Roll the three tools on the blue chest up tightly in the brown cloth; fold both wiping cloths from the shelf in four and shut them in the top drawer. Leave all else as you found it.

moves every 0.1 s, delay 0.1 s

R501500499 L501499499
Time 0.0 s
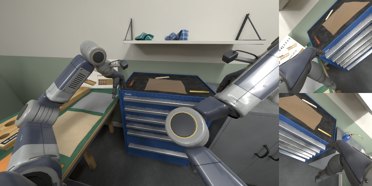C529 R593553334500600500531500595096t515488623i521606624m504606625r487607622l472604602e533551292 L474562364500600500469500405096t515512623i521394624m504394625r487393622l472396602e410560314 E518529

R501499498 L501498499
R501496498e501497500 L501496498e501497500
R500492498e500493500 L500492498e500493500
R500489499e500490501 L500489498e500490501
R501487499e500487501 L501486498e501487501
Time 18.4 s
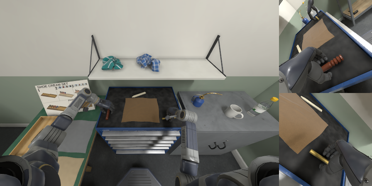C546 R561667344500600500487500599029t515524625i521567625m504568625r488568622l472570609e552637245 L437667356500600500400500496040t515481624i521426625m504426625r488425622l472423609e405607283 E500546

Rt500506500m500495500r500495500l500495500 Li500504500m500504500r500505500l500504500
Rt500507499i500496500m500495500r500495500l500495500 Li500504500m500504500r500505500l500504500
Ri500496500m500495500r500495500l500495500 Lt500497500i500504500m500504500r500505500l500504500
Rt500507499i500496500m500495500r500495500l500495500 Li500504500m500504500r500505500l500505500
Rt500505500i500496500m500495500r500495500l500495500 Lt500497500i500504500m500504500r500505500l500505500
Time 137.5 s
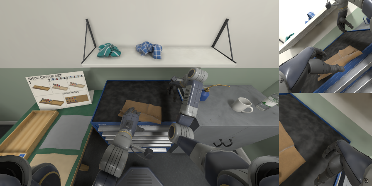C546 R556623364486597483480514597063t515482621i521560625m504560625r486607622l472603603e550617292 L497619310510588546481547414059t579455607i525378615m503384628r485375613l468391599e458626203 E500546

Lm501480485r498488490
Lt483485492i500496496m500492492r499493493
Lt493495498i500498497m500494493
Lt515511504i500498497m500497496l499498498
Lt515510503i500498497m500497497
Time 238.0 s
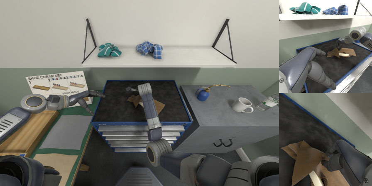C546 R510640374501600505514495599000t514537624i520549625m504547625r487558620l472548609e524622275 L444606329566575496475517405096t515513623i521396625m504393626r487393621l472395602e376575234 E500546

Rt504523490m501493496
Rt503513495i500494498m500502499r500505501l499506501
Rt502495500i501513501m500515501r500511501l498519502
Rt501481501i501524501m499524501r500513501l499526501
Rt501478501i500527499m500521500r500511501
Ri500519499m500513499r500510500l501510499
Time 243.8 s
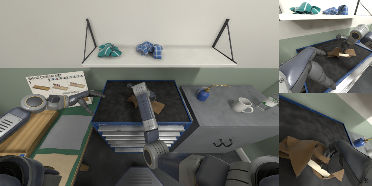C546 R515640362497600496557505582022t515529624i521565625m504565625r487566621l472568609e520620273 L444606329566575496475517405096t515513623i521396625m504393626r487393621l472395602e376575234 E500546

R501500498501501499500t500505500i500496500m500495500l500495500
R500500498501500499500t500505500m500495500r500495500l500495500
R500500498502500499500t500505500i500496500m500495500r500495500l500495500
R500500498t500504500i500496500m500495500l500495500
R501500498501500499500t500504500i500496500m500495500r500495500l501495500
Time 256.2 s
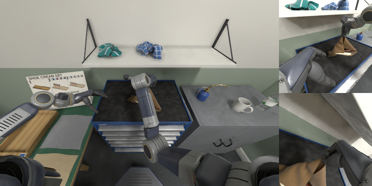C546 R517610375513595528538469587000t515542625i520553626m504549626r487547622l472549609e520617279 L447612338559581494472514405080t515500625i521407627m504403626r488403621l472402605e375570249 E500546

L521523531500501512500t500491500i500506499m500512500r500513500l501509503
L522522529501501511500t500489500i500509500m500512500r500512500l501511503
L523522528500501512500t500490500i500509500m500512500r500512500l500511501e518481553
L525521528500501512500t500491500i500510500m500512500r500512500l500513500e524479553
L528520528502501512500t500492500i500510500m500512500r500512500l500511500e531479553
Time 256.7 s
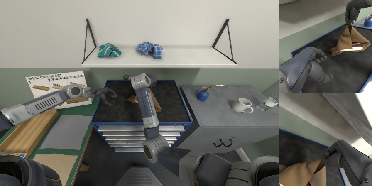C546 R517610375513595528538469587000t515542625i520553626m504549626r487547622l472549609e520618278 L458626355539592491466506406051t515485625i521418626m504420626r488421621l473417609e384560278 E500546

L530520527503501513500t500491500i500512500m500513500r500511500l500512500
L532518524503501513500t500490499i500513499m500506499r500505500l500505500
L534518521502501512500t500496499i500508499m500505499r500504500l500504500
L536520517503501512500t500496500i500505500m500502500l500504500
L534520512504500511500t500498500i500502500m500502500e548495533
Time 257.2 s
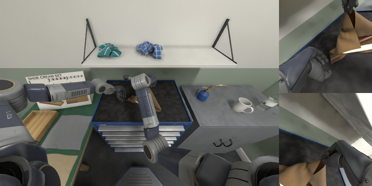C546 R516610375513595528538469587000t515542625i520553626m504549626r487547622l472549609e520617278 L474637369517598494463500407025t515474624i521434625m504434625r488433621l473429609e406553302 E500546

L522511506503500507500t501486496i500507498m500504499
Lt500497499i500502499m500501499
L500500498t499501500i500499500m500499500
Lt499506502m500498501
L500500498
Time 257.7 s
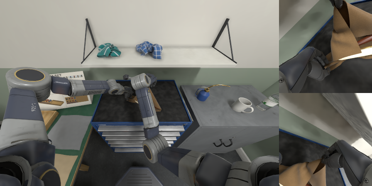C546 R516610375513595528538469587000t515542625i520553626m504549626r487547622l472549609e519617278 L481642372508600497463500407018t515469623i521437625m504435625r488434621l473433609e413551307 E500546

hold
hold
hold
hold
L500502498
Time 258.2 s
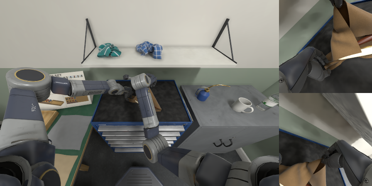C546 R516610375513595528538469587000t515542625i520553626m504549626r487547622l472549609e519617278 L481642372508600497463500407021t515471624i521436625m504435625r488434621l473433609e413551306 E500546

L500505499
L501506499
L501506499
L501503499
hold
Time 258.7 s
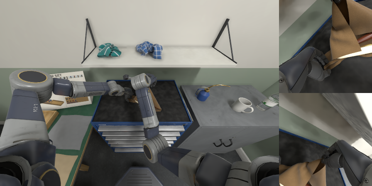C546 R516610375513595528538469587000t515542625i520553626m504549626r487547622l472549609e519617278 L481645372508600497463500407021t515471624i521436625m504435625r488435621l473433609e413554307 E500546

hold
Lt500495500i500504500m500504500r500505500l500505500
hold
Lt500495500m500504500r500505500l500505500
Lt500496500i500504500m500504500r500505500l500505500
Lt500496500i500504500r500505500l500505500
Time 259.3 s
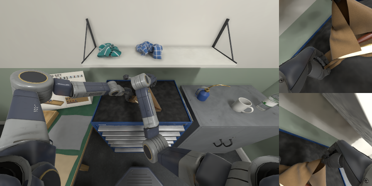C546 R516610375513595528538469587000t515542625i520553626m504549626r487547622l472549609e519617278 L481645372508600497463500407011t515466624i521440625m504440625r488440622l472438609e414554307 E500546

Lt500496500i500504500m500504500r500505500l500505500
Lt500496500i500504500m500504501r500505500l500505500
Lt500496500i500504500r500505500l500505500
Lt500496500i500504500m500504500r500505500l500506500
Lt500495500i500505500m500505500r500505500l500506500
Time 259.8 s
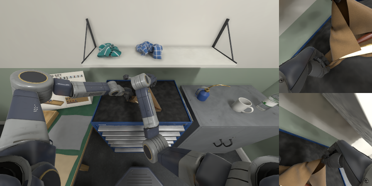C546 R516610375513595528538469587000t515542625i520553626m504549626r487547622l472549609e519617278 L481644372508600497463500407001t515462625i521445625m504446625r487448622l472446609e413554307 E500546

Lt500494500i500505500r500505500
Lt500492499i500506499m500505500
Lt499497499i500506498m500505500
Lt500488496i499508497m500503499
Lt501479492i498512495m500504497
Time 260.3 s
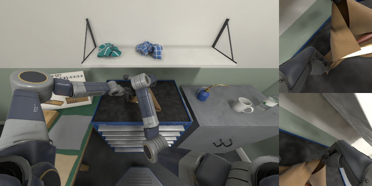C546 R516610375513595528538469587000t515542625i520553626m504549626r487547622l472549609e519617278 L481644372508600497463500407000t515462626i522448626m504451626r487453622l472451609e413554307 E500546

Lt502472489i498515494m500505496
hold
L501501499
Li497515494
L502500500t501473489
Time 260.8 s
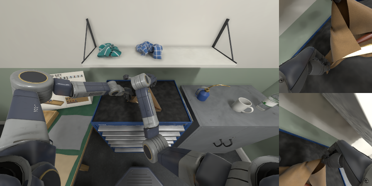C546 R516610375513595528538469587000t515542625i520553626m504549626r487547622l472549609e519617278 L481644372508600497463500407000t516460626i523448626m504452624r487453622l472451609e414554307 E500546

hold
hold
hold
hold
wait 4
L498498495
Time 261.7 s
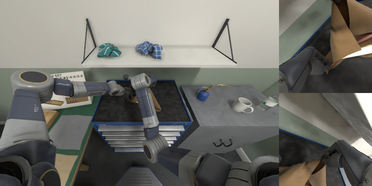C546 R516610375513595528538469587000t515542625i520553626m504549626r487547622l472549609e519617278 L481644372508600497463500407000t516459626i523447626m504452624r487453622l472451609e414554307 E500546

L495496491
L494494490
L495493490
hold
L500499497
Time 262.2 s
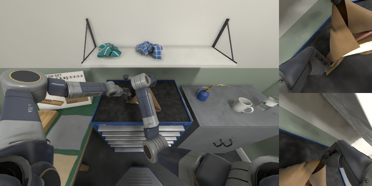C546 R516610375513595528538469587000t515542625i520553626m504549626r487547622l472549609e519617278 L478642368508600497462500407000t516459626i523447626m504452624r487453622l472451609e410551305 E500546

hold
hold
hold
hold
hold
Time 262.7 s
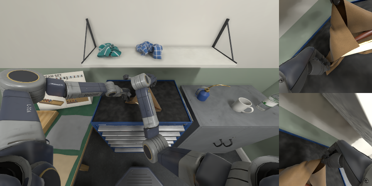C546 R516610375513595528538469587000t515542625i520553626m504549626r487547622l472549609e519617278 L478642368508600497463500407000t516459626i523447626m504452624r487453622l472451609e410551304 E500546

hold
L501499499
hold
hold
hold
hold
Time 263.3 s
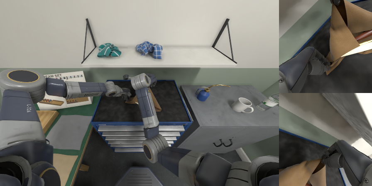C546 R516610375513595528538469587000t515542625i520553626m504549626r487547622l472549609e519617278 L478642368508600497463500407000t516459626i523447626m504452624r487453622l472451609e410551305 E500546

hold
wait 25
R498502504501498500500 L498499496500499500500e501496500
R495505509502495500500 L494499493500498500500
R494507510502494499500 L493499493500497500500
R494507509503494499500 L493500493500497500500
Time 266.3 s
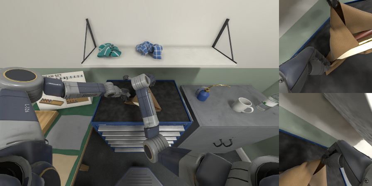C546 R514612379512594531533467588000t515542625i520553626m504549626r487547622l472549609e520618278 L476642367509600497465500406000t516459626i523447626m504452624r487453622l472451609e409550303 E500546

R494508509503494499500 L494500492500498500500
R494508510502494499500 L494499492500498500500
R493508510502494500500 L494499493500497500500
R493509510502494500500 L493500493500497500500
R493510511501495500500 L494500492500497499500
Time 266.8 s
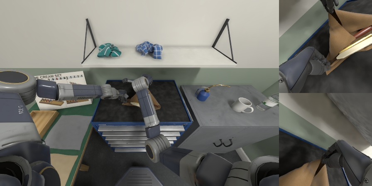C546 R510617385509593536522463590000t515542625i520553626m504549626r487547622l472549609e522619278 L472642363509600497470500405000t516459626i523447626m504452624r487453622l472451609e405550301 E500546

R493511511500496500500 L494500493500497499500
R493511511500496501500 L495500493500497500500
R493511511499495501500 L495500494500497500500
R493511511499495500500 L496500494500497500500
R493511510500496500500 L497500494500497500500e499499499
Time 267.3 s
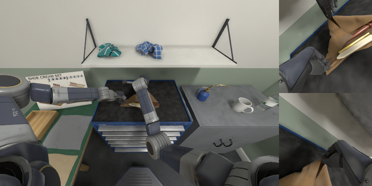C546 R505624392506594535514465592000t515542625i520553626m504549626r487547622l472549609e523617281 L469643360510599498476500403000t516459626i523447626m504452624r487453622l472451609e401552298 E500546

R493512509500496501500 L497500494500497501500e499499499
R494513509499496501500 L497500494500497501500
R495514509499496500500 L498500495500496500500
R494513509499496500500 L498500495500496500500
R495514509497496501500 L498501495500497501500
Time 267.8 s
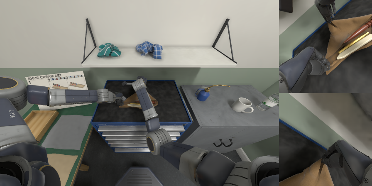C546 R501631398503594533508467594000t515542625i520553626m504549626r487547622l472549609e523615285 L467643358510599499482500402000t516459626i523447626m504452624r487453622l472451609e399552296 E500546

R495514508496497501500 L498501495500497501500
R496514508496497500500 L499501495500497500500
R496515507497497500500 L499501496500497501500
R496516506497497501500 L499501496500497501500
R497515506497497501500 L500501496500497500500
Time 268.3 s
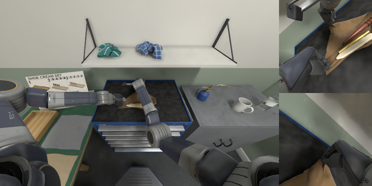C546 R498641403501597526502474597000t515542625i520553626m504549626r487547622l472549609e524610290 L465644356509600499488500401000t516459626i523447626m504452624r487453622l472451609e398554296 E500546

R499508503498498500500
hold
hold
hold
hold
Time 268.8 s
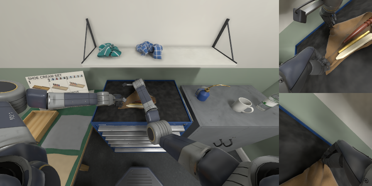C546 R497643404500597524500476597000t515542625i520553626m504549626r487547622l472549609e524608292 L465644356509600499490500401000t516459626i523447626m504452624r487453622l472451609e398555295 E500546

hold
hold
hold
hold
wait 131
L501501498
